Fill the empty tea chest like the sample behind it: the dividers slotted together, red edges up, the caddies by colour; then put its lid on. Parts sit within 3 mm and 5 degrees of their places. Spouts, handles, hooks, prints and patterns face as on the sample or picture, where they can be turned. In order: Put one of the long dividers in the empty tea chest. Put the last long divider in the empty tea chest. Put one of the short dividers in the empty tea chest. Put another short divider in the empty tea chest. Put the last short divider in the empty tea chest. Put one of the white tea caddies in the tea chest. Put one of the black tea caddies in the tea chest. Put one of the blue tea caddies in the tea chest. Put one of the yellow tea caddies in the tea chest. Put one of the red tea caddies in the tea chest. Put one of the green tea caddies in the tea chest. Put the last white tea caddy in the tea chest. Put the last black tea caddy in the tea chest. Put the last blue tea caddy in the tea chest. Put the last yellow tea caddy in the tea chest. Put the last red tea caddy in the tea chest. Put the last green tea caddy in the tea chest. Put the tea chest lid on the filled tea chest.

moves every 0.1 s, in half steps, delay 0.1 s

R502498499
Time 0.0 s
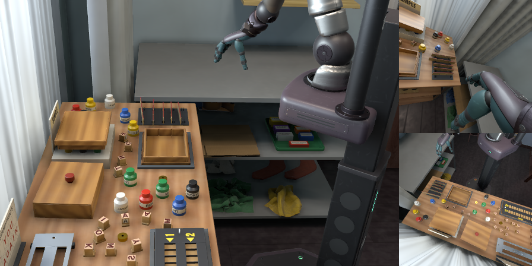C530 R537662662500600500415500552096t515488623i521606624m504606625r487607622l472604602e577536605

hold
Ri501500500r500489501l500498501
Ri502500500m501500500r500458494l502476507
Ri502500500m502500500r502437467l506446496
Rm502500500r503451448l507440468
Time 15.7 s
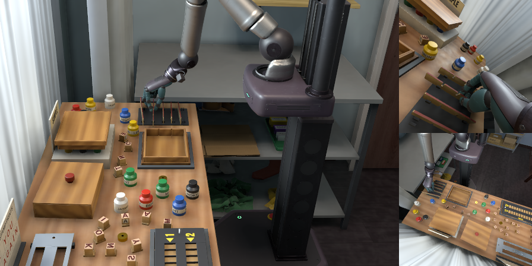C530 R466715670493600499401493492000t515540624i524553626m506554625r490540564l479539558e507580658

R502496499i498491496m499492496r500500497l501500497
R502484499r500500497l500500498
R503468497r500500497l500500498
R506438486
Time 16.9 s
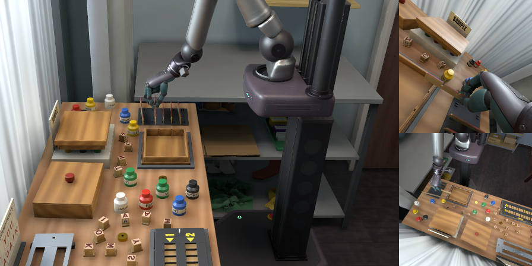C530 R471700641493600499400493493000t515540624i524553625m506554625r490541557l478541552e520565633

R531500347e537500373
R528504357500502500500e539504380
R525508374e537510392
R517520408e515520417
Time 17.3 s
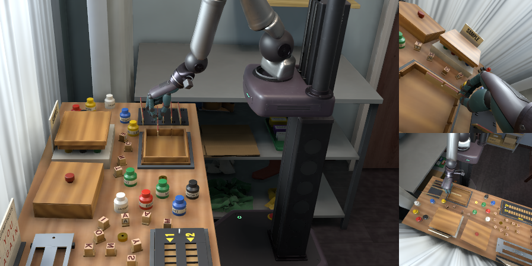C530 R475700618493600499400493494000t515540624i524553625m506553625r490542556l478542551e526565614

R512528446e497526444
R505524477e488522470
Re489514487
hold
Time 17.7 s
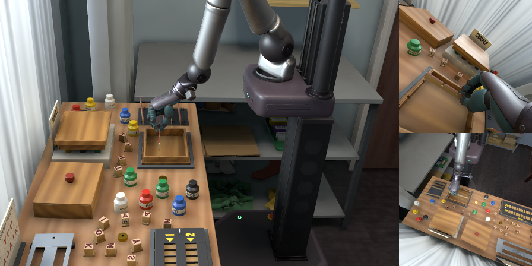C530 R477704609494600499400494494000t515540624i524553625m506553625r490542556l478542551e525568607

hold
R503500501
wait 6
Rr500501499l501499501
hold
hold
Rl501499501
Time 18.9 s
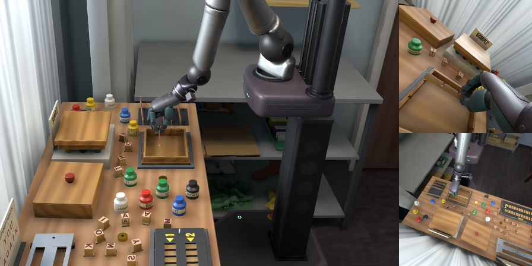C530 R477704609494600499400494494000t515540624i524553625m506553625r490543556l479540552e525569607

hold
Rl501499501
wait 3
R501500504
R501504504498500501500
R501508504496500499500
R499510504
R499510504496500499500
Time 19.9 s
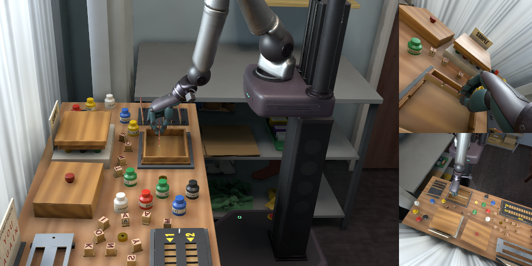C530 R477705609494600498400494494000t515540624i524553625m506553625r490543556l479540552e523570608

R501510504496500499500
R501510504
R501510502
R501508502
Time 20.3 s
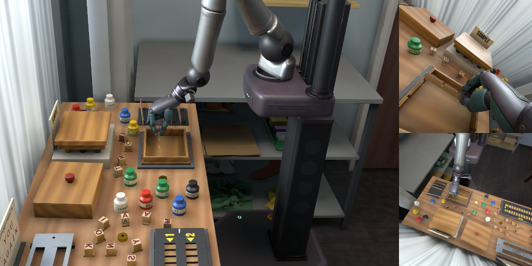C530 R476707609494600496400494494000t515540624i524553625m506553625r490543556l479540552e521571608

R503506501
R506504504
R504504507
R502504508
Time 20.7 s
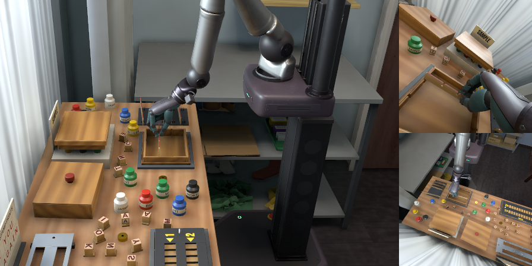C530 R477708609494600496400494494000t515540624i524553625m506554625r490543556l479540552e520572608

R497506505503500501500
R499506504504500501500
R503506503
R504504501504500501500
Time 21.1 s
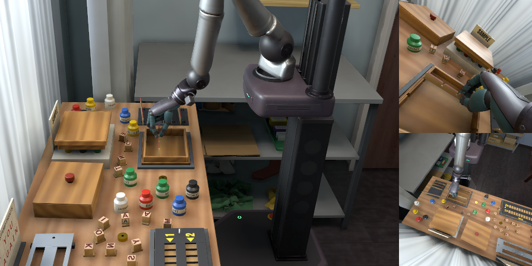C530 R476709610494600498400494494000t515540624i524553625m506554625r490543556l479540552e519573607

R504504499504500501500
R501506497504500501500
R501510497
R501512497
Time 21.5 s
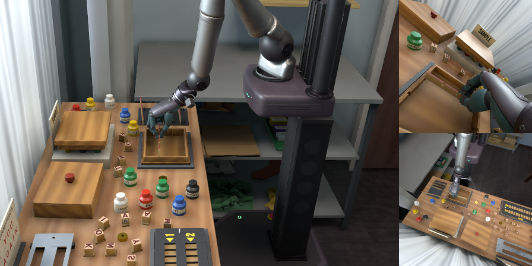C530 R477710609494600500400494494000t515540624i524553625m506554625r490543556l479540552e520574605

R502514499
R501514502
R501512502
R501512502
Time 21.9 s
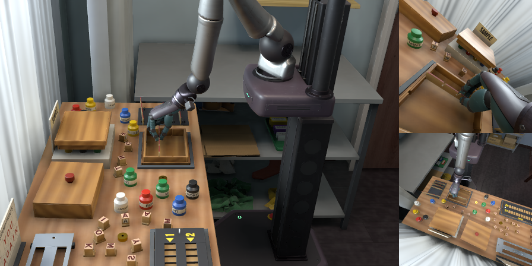C530 R477712609494600500400494494000t515540624i524553625m506554625r490543556l479540552e518576604

R503512501
R503514501
R503514501
R501512502
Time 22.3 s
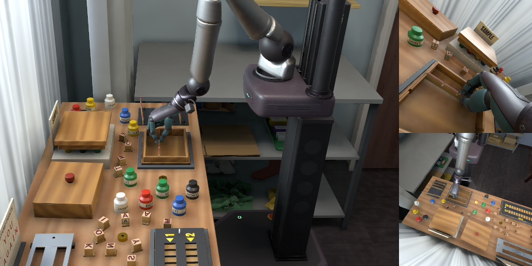C530 R477714609494600500400494494000t515540624i524553625m506554625r490543556l479540552e516578603

hold
hold
hold
Rt502512495i498493497m499494497l500499501
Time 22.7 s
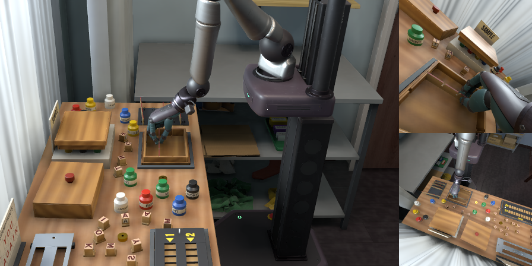C530 R476715609494600500400494494000t515541624i524553625m506553625r490543556l479540552e516579602

Rt500504499i499498499m500498499
Rt500499500i500501500m500501500l500501500
Rt500497500i500503500m500503500l500501500
Rt500495500i500505500m500505500
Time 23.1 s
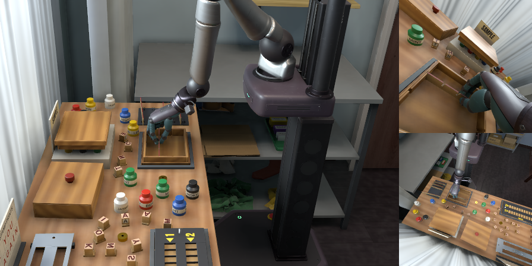C530 R476715609494600500400494494001t515538624i524555625m506555625r490543556l478540553e516579602

hold
Ri500503500m500503500r500498502l501500502
Ri500502500r500499504l500500503
R503494501r500497505l500500503
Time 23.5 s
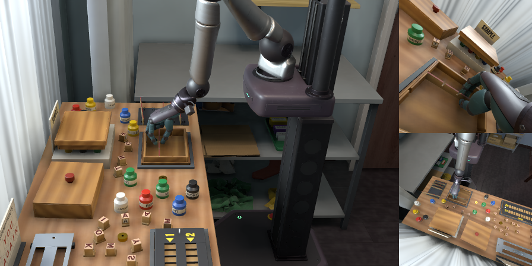C530 R476716609494600500400494494010t515534624i524559625m506559625r490542558l478540554e515579602

R503480501r500499506l500500503
R501462508
R489448539500498500500r500501503
R478444574500496500500r500500502l500500502
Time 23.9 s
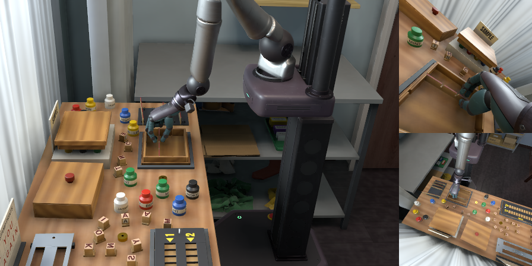C530 R476711610494600500400494494010t515534624i524560625m506559625r490541564l478540557e518575605

R465456612500494500500r500500502
R459472633500494500500
R456486644500494500500l501499501
R453494647500494500500
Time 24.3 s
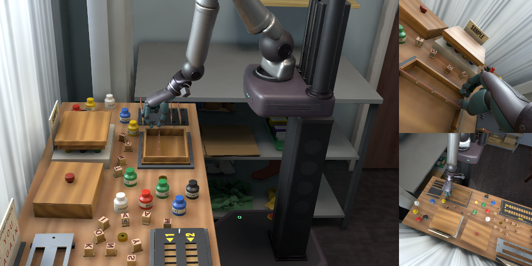C530 R470706628494600500401494491010t515534624i524560625m506559625r490541566l478540559e515570623

R453496649500494500500
R454498651498492501500
R454498651499492503500
R456500651499492503500e497518627
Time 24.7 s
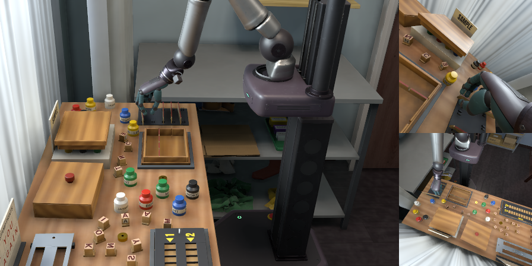C530 R462706650494600499401494487010t515534624i524560625m506559625r490540566l479539560e512571645

R459502639501494502500
R464508623
R474516588500496500500
R485524553
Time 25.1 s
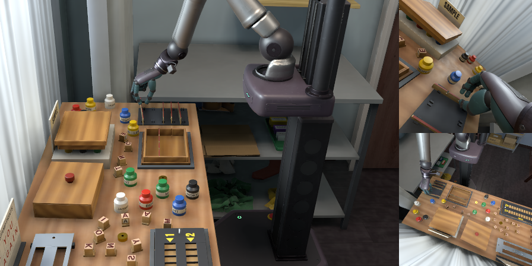C530 R456707670493600499401493484010t515534624i524560625m506559625r490540566l479539560e512575660

R495522525
R499514509
hold
hold
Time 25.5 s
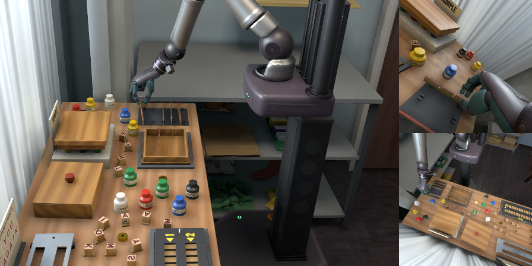C530 R455710673493600499402493484010t515534624i524560625m506559625r490540566l479539560e510578663

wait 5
R503498497
hold
hold
hold
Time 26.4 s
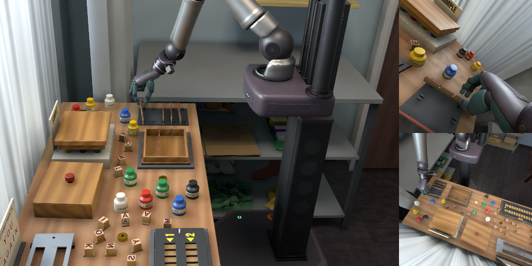C530 R455710672493600499402493484010t515534624i524560625m506559625r490540566l479539560e510578662

hold
R499504498
R499508498
R499512498
R500516500
R500518500
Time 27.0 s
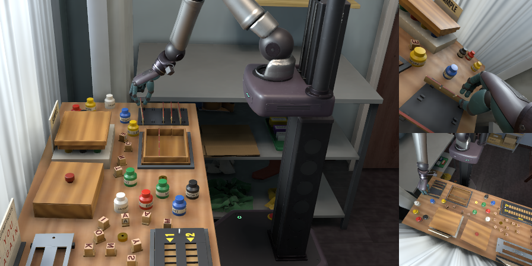C530 R455711672493600499402493483010t515534624i524560625m506559625r490540566l479539560e509579662

R502520499
R502518499
R502514499
R502508499
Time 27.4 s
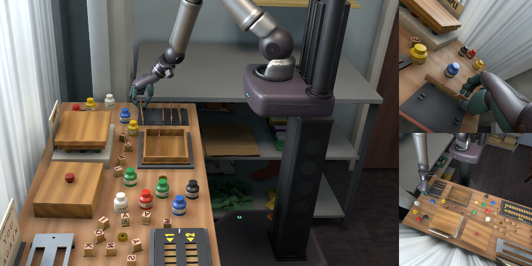C530 R455714672493600499402493483010t515534624i524560625m506559625r490540566l479539560e507582663

hold
hold
R503500501
hold
hold
